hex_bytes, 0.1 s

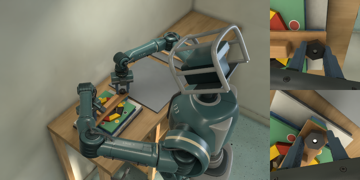R -64 1029 1045, 0 100 -1, 98 0 19, 44. L -208 1031 841, 0 100 0, -73 0 -68, 31. Base. Camera 1139, 0 70 71, 100 0 0

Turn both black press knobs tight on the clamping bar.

7F97F77FF7FC803562998800800800800800800FFF800800800
